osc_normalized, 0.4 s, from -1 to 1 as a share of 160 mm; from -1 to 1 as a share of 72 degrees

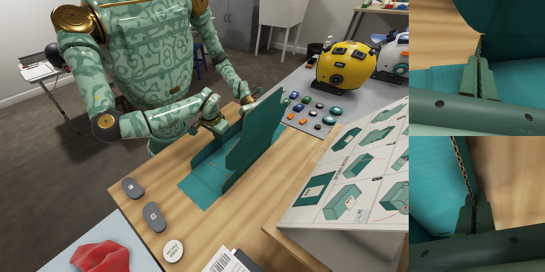R 412 -16 56, 1 25 -97, -100 2 -1, 4. L 522 143 63, 85 -36 -39, -38 -92 1, 2. Base. Camera 769 -422 591, -53 49 -69, 72 69 -7

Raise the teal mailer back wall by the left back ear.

[0.002, 0.000, 0.014, 0.000, 0.000, 0.000, 0.64, 0.000, 0.000, 0.000, 0.000, 0.000, 0.000, 0.99, 0.000, 0.000, 0.000]
